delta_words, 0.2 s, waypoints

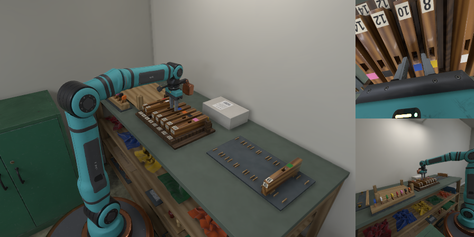R -28 643 1205, 0 100 1, -58 -1 82, 34. Base. Camera 1610, 0 51 86, 100 1 0

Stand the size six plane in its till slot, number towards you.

R right 25 up 33 near 26 tipaway 0 B500500500
